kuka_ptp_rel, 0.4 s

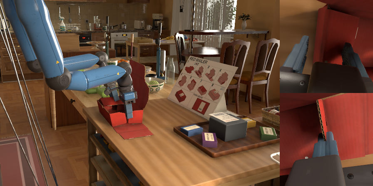R joints -14 9 86 -2 -89 22, 504 -122 829, 12 -1 -99, -15 -99 0, 3. L joints -9 7 91 10 -82 2, 527 100 854, 25 -22 -94, -15 -97 19, 63. Torso joints 738. Base. Camera -94 -1328 1310, 46 85 -27, 88 -47 1

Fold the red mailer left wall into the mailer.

R: PTP_REL {A1 0.37, A2 -0.88, A3 2.14, A4 -0.05, A5 -0.41, A6 0.17}
R: GRIP(0.0)
L: PTP_REL {A1 2.44, A2 0.28, A3 4.95, A4 7.08, A5 -6.80, A6 -2.17}
L: GRIP(62.0)
SET_base({forward 0.4, left 0.2, turn_left -0.01})
